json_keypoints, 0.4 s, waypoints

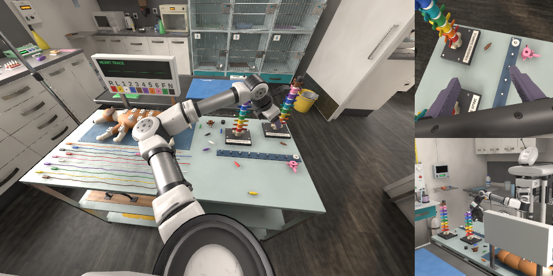R 757 -227 218, 28 -55 -79, -89 -46 1, 79. Base. Camera 250 8 606, 69 7 -72, 10 -100 0
{"arm": {"points": [723.3, -161.3, 312.4, 800.7, -204.5, 217.7, 713.3, -250.2, 218.4]}, "base": [0.0, 0.0, 0.000]}

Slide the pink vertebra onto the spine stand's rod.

{"arm": {"points": [737.3, -207.0, 267.2, 785.8, -277.1, 169.4, 687.1, -277.2, 170.3]}, "base": [0.2, -0.2, 0.000]}
